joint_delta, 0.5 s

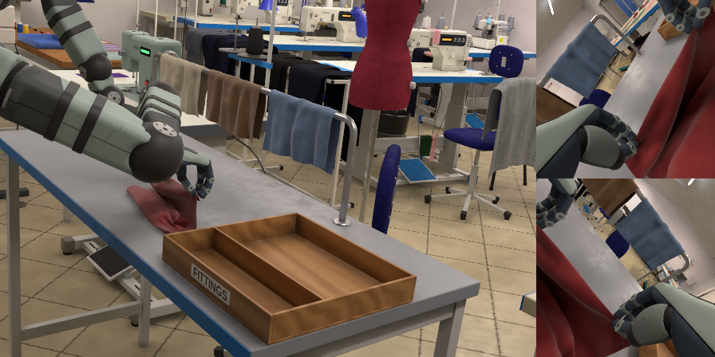R joints 61 35 113 109 69 64 -43, 541 -110 895, 21 0 -98, 98 0 21, 0, tips 13 37 103, 18 47 104, 3 46 104, -11 43 102. L joints 115 11 26 101 9 26 -27, 567 81 876, 14 -5 -99, -93 33 -15, 0, tips 13 -36 102, 18 -47 105, 3 -48 103, -10 -45 102. Torso joints 751. Base. Camera -175 -1245 1354, 59 75 -30, 80 -60 9

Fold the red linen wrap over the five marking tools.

R440495512567522625542500t501507497i500495498m500498499r500500500 L501515498600502678533500t501493497i500505498m500500500r500500500 T499 B500500500
